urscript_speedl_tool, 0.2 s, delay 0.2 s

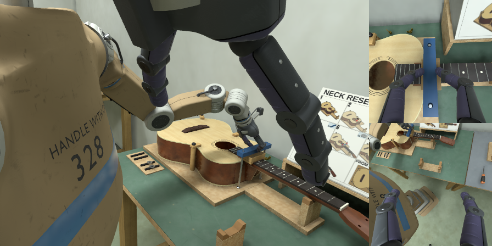R 33 76 205, 27 83 49, 75 13 -65, 126, tips 0 -74 146, 0 74 147. L 281 435 936, 45 82 35, 59 3 -81, 21, tips 0 18 145, 0 -20 146. Base. Camera 612, 1 35 94, 100 -4 0

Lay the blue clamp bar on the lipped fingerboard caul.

speedl(in_tool([0.000, 0.000, 0.000, 0.00, 0.00, 0.00]), a=5) # right
rq_move(0) # right
set_thumb([0.000, 0.000, 0.000]) # right
set_index([0.000, 0.000, 0.000]) # right
speedl(in_tool([-0.002, -0.001, 0.002, 0.00, 0.00, 0.00]), a=5) # left
rq_move(242) # left
set_thumb([0.000, 0.030, 0.018]) # left
set_index([0.000, -0.045, 0.035]) # left
set_base([0.000, 0.000, 0.00])
